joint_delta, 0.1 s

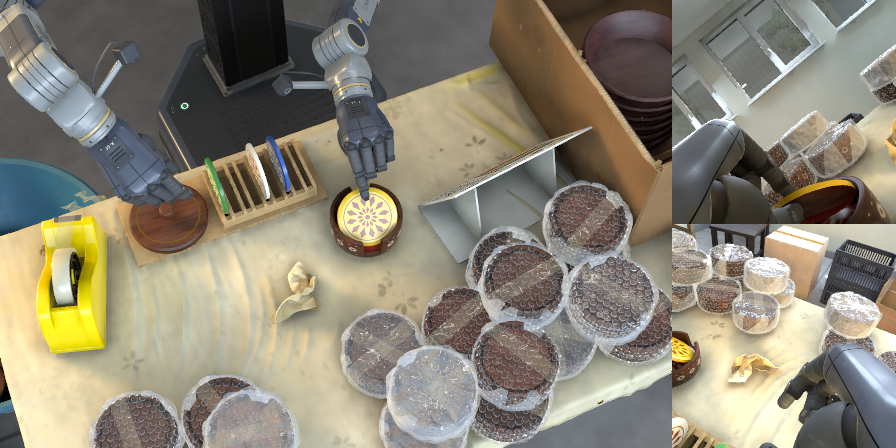R joints 68 76 -58 78 91 -78 10, 547 -357 181, -2 46 -89, 100 4 0, 19, tips 15 23 125, 15 71 126, 6 43 75, -10 41 66, -21 39 59. L joints -28 30 -12 79 -39 -36 41, 629 -103 79, 69 -16 -71, -68 22 -70, 0, tips 15 -36 124, 16 -54 126, 6 -45 63, -10 -42 56, -22 -42 51. Torso joints 425. Camera 1364 -508 1408, -46 22 -86, 46 89 -2

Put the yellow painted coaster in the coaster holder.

R500500500499500500500499t500500500i500500500m500500500r500500500l500500500 L507497496500538488473501t500501500i500498500m500500500r500500500l501501501
